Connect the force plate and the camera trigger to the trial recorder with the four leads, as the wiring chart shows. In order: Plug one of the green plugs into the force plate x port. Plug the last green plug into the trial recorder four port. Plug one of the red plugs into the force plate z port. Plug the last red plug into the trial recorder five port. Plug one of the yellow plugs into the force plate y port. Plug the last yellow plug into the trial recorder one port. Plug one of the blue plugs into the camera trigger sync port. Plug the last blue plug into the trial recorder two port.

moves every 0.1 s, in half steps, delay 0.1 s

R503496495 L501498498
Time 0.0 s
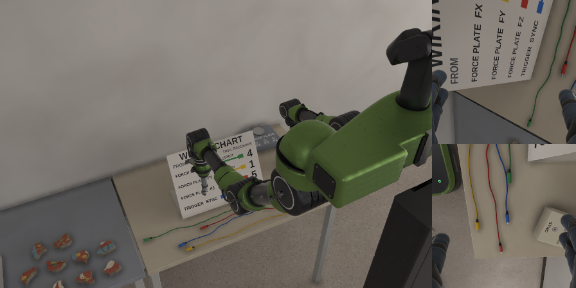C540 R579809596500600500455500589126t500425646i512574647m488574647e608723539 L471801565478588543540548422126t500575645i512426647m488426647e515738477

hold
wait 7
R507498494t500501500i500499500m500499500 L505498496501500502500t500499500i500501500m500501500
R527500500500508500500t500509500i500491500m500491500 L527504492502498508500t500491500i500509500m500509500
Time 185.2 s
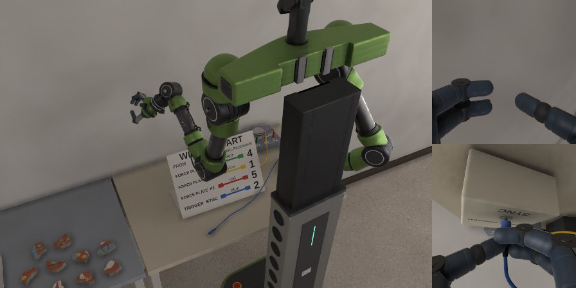C540 R584846637468560574412511453000t500493629i512499627m488511632e646763553 L401758630424535554477563426023t500520629i512481631m488481630e486776553

R501516498
R502518499
R500514500
R502512499
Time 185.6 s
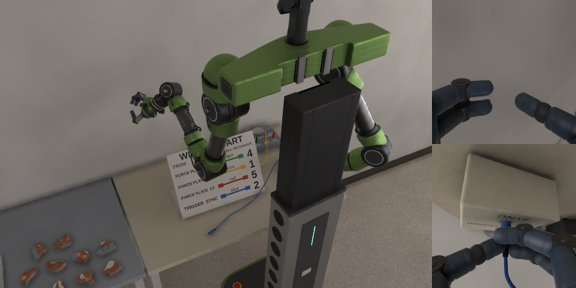C540 R584848637468560574412511453000t500493629i512499627m488511632e645764554 L401758630424535554477563426023t500520629i512481631m488481630e486776553

hold
Rt500518485m500480488
hold
hold
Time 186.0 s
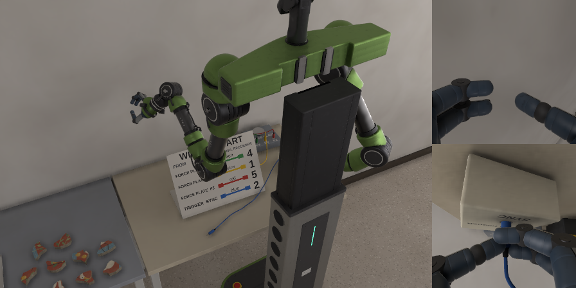C540 R584848637468559574412511453000t500494628i512498627m488512632e645764554 L401758630424535554477563426023t500520629i512481631m488481630e486776553

R499508498t500509494i500497498m500489495
R499504496t500499501i500500501m500499500
R499498498t500498501i500502501m500501500
R501494498t500497501i500503500m500503500
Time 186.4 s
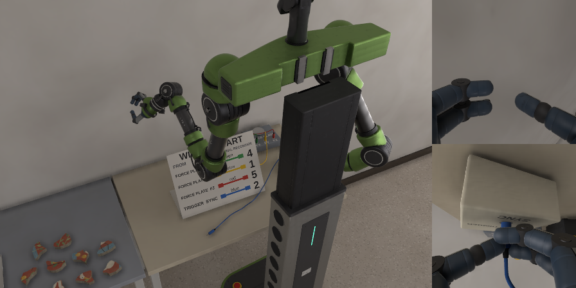C540 R584848637468560573412511453000t500492628i512499627m488511632e645764554 L401758630424535554477563426023t500520629i512481631m488481630e486776553

R500488500t500496500i500504500m500504500
R501486498t500492500i500513501m500508499
R502484493t500490501i500514502m500508499
R507484488i500514502m500504499
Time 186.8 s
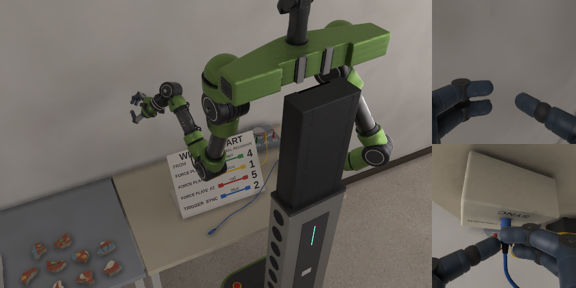C540 R584846637468560573412511453013t500484629i512510628m488519631e647763554 L401758630424535554477563426023t500520629i512481631m488481630e486776553

R508480479i500509502m500500499
R512474469498500501500
R517462459488502503500t500499500
R521452452477504507500
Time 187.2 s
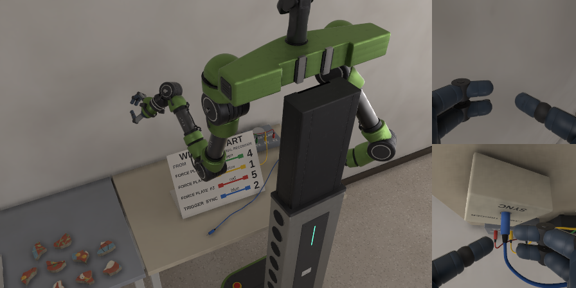C540 R585843634468560573412511453021t500481629i512518630m488519631e652761559 L401758630424535554477563426023t500520629i512481631m488481630e486776553

R522444441465506510500
R516442433458506512500
R500444423452506514500
R483452415446506516500
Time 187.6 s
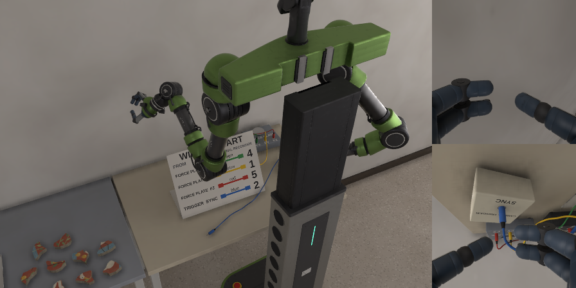C540 R588835625467571562411497455022t500480629i512518630m488519631e663754568 L402758630423535554477563426023t500520629i512481631m488481630e486776553

R462462405443506519500
R445474397437504521500
R423482387436504523500
R405490384436502523500
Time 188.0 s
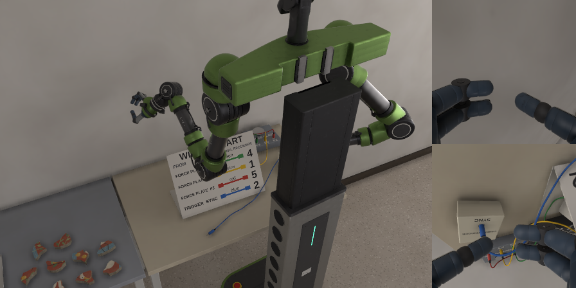C540 R583830610461583539411476462022t500480629i512518630m488519631e669749575 L402758630423535554477563426023t500520629i512481631m488481630e486776553

R388498383438502522500
R379504386440504522500
R372512392444506521500
R368516397445506520500
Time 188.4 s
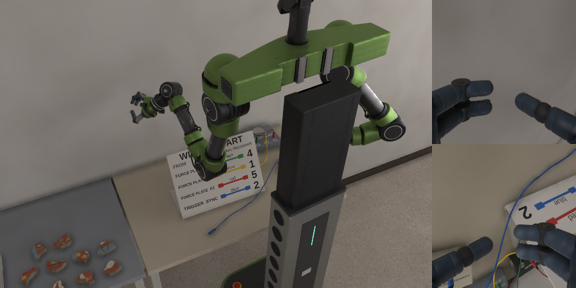C540 R563830589450586509415453478022t500480629i512518630m488519631e661757581 L401758630423535554477563426023t500520629i512481631m488481630e486776553

R364524405449506517500
R361528410450508515500
R358532415453510512500
R357536417453510510500
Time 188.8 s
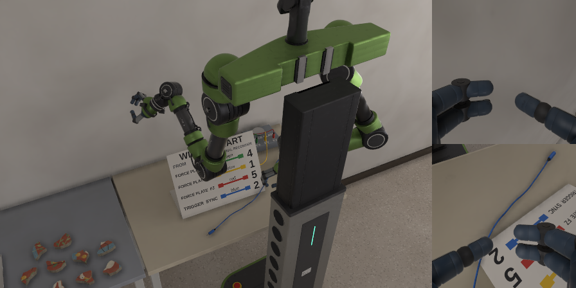C540 R545833576444582490418443493022t500480629i512518630m488519631e650766581 L401758630424535554477563426023t500520629i512481631m488481630e486776553

R356540421454512507500
R355544426456512505500
R356548430459514502500
R359550433460514499500
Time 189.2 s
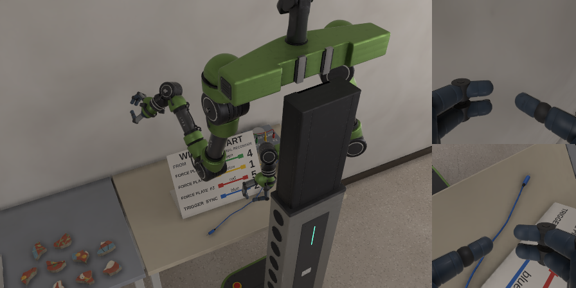C540 R520840561440575473420441515022t500480629i512518630m488519631e625777581 L401758630424535554477563426023t500520629i512481631m488481630e486776553

R364554434462514497500
R371554436461516495500
R382554439464516492500
R396550445468516491500
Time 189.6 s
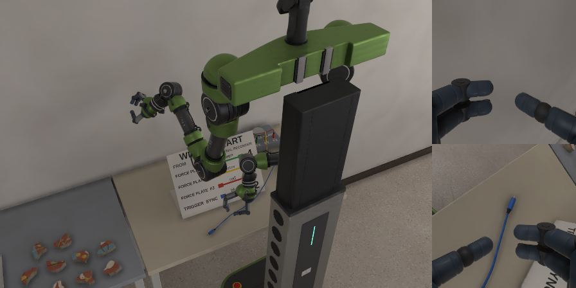C540 R500848550439570463421449533022t500480629i512518630m488519631e603780581 L401758630424535554477563426023t500520629i512481631m488481630e486776553

R418542453474512491500
R437534464481510493500
R462520478488506495500
R482510489
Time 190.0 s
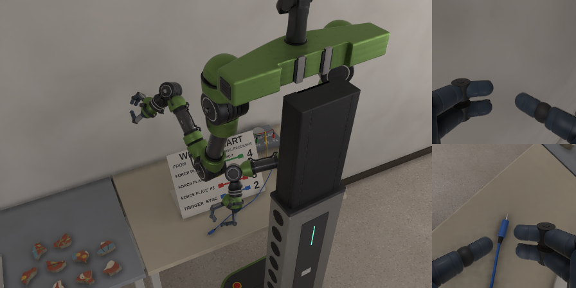C540 R488854544440568458421457543022t500480629i512518630m488519631e589780580 L401758630424535554477563426023t500520629i512481631m488481630e486776553

hold
R499500498
hold
hold
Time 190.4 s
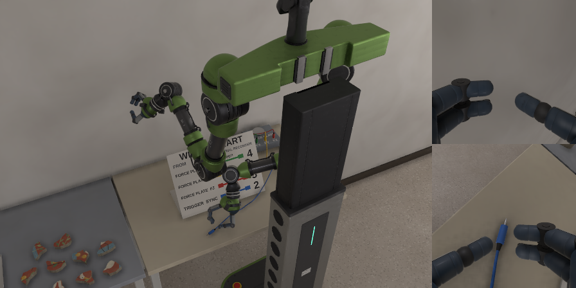C540 R487855543440568457421458544022t500480629i512518630m488519631e588780580 L401758630424535554477563426023t500520629i512481631m488481630e486776553

R492512494502502501500
R483522491502504501500t500506497i500496498m500496498
R482530489t500503500i500497500m500497500
R487532491t500505498i500497499m500496499
R493528496501502502500t500511494i500492497m500491496
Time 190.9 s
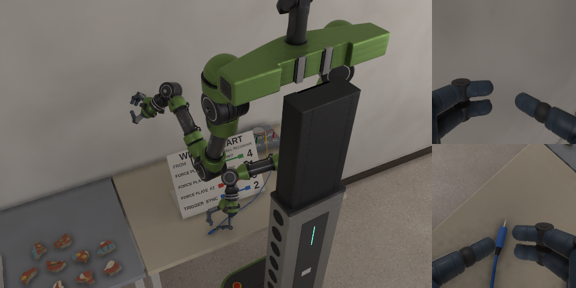C540 R485858542439568459422457545016t500484628i512516629m488516630e584779579 L401758630424535554477563426023t500520629i512481631m488481630e486776553

R498524499t500501500i500499500m500499500
R501518498t500506498i500495499m500495499
R501514498t500495505i500503503m500503503
R502512499t500496503
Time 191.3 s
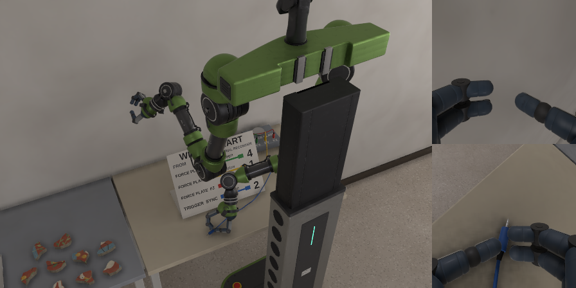C540 R484862541438568459422456545005t500490626i512511628m488511629e582779579 L401758630424535554477563426023t500520629i512481631m488481630e486776553

R502508499t500495503i500503502
R502506499
R502506499
Rt500498501
hold
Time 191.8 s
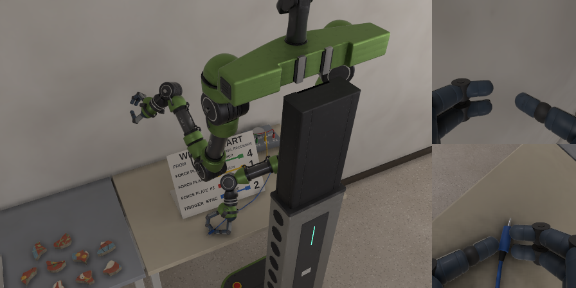C540 R484863541438567459422456546011t500486628i512514631m488514631e581779579 L401758630424535554477563426023t500520629i512481631m488481630e486776553

Rt500497502
Rt500496502
Rt500496503
Rt500496503
Rt500503502i500495500m500495500
hold
Rt500504501i500495500m500495500
Rt500499501i500495500m500499500
